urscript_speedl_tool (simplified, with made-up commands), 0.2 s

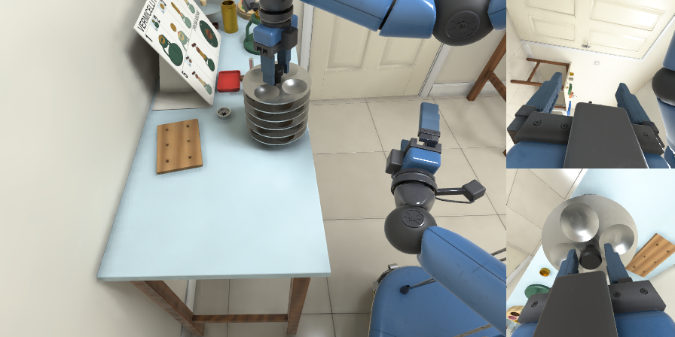R 27 431 620, 0 100 -1, -64 0 -77, 46. L 295 442 426, 34 -4 94, 1 -100 -4, 94. Base. Camera 1442, -5 79 61, 100 6 0

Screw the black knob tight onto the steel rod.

right: speedl(in_tool([-0.001, 0.000, -0.002, 0.00, 0.00, -0.02]), a=5)
right: rq_move(129)
left: speedl(in_tool([0.000, 0.000, 0.000, 0.00, 0.00, 0.00]), a=5)
left: rq_move(0)
set_base([0.000, 0.000, 0.00])
